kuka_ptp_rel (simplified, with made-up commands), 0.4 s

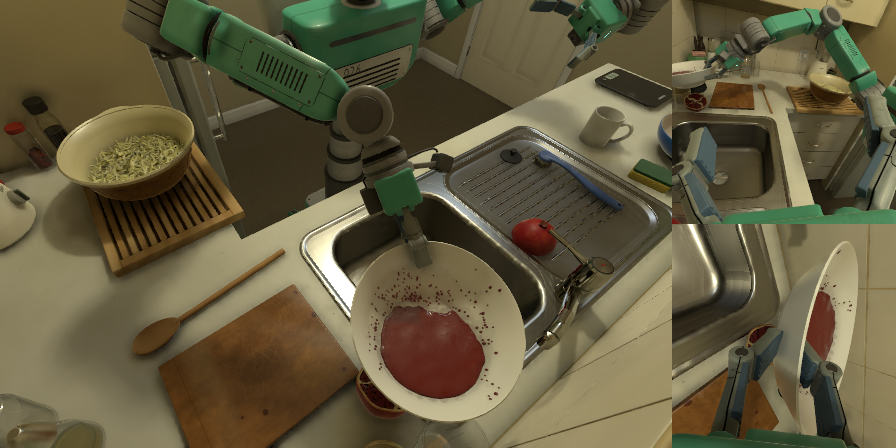R joints 144 40 35 96 92 41 -10, 665 -362 389, 71 -2 -71, 62 -45 64, 6. L joints 141 30 36 89 46 -70 98, 501 87 546, -20 -98 -7, -91 15 39, 116. Torso joints 279. Base. Camera 819 -628 808, -51 37 -78, 58 82 1

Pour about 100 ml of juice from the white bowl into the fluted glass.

R: PTP_REL {A1 -2.60, A2 -0.82, A3 3.16, A4 -6.54, A5 9.36, A6 4.26, A7 -8.58}
R: GRIP(0.3)
